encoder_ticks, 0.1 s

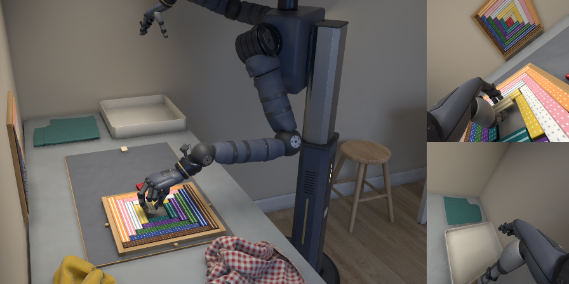R joints 95 12 -71 80 -123 95 -119, 622 4 430, 0 0 -100, 100 0 0, 96, tips 15 -12 123, 21 106 124, 4 106 125, -13 107 122, -28 104 102. L joints -27 1 59 111 29 -39 -5, 225 615 52, 22 26 -94, -61 -72 -34, 21, tips 15 -28 124, 24 -64 125, 6 -64 125, -10 -41 63, -22 -40 56. Torso joints 782. Base. Camera -516 1609 804, 43 -81 -40, -88 -47 1
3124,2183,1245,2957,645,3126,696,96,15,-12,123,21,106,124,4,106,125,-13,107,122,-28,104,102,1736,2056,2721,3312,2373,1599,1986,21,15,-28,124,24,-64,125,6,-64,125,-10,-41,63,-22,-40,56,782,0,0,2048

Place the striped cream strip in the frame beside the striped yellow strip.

3124,2183,1245,2958,645,3126,696,96,15,-12,123,21,106,124,4,106,125,-13,107,122,-28,104,102,1736,2056,2720,3312,2372,1599,1984,6,15,-31,123,23,-62,126,6,-63,125,-10,-41,63,-21,-40,57,782,0,0,2048
